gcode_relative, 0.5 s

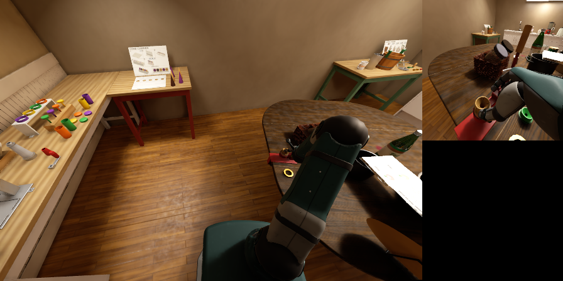R 604 -324 134, 57 16 -81, 33 -94 4, 34, tips 15 13 124, 15 81 126, 6 43 74. Base. Camera 19 175 846, 68 1 -74, 2 -100 0

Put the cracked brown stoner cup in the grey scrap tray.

G91 G1 X15.8 Y1.2 Z-34.5 A3.8 B-4.9 C-3.6 S16.6
M100 (thumb) -0.7 12.9 0.0
M100 (index) 0.0 -13.2 0.0
